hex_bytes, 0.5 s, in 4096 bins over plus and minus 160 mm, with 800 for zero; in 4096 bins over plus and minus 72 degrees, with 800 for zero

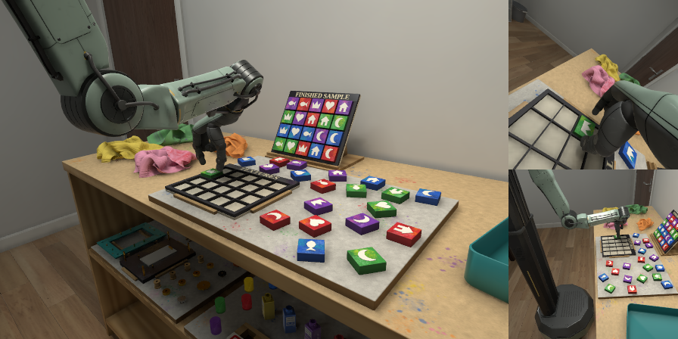R -135 279 887, -3 100 5, -73 -6 69, 32, tips 19 21 148, 19 93 150, 8 52 85, -13 49 75. Base. Camera 348, -2 33 94, 100 5 0

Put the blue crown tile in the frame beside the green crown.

2598967F684F803A14B738008008008007EF8008007FD81B8017F7821800800800
